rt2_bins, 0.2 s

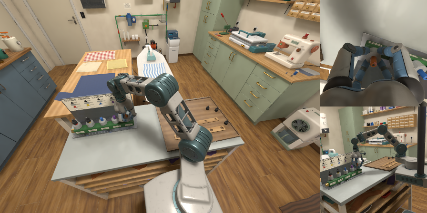R 553 247 94, 0 0 -100, 48 88 0, 35, tips 0 -27 156, 26 0 156, 0 27 157, -27 0 157. Base. Head -13 46. Camera 19 146 705, 68 -16 -72, -23 -97 0

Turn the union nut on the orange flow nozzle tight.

0 128 127 128 128 128 60 224 128 128 128 128 128 128 128 128 128 128 128 128 128 128 128 128 128
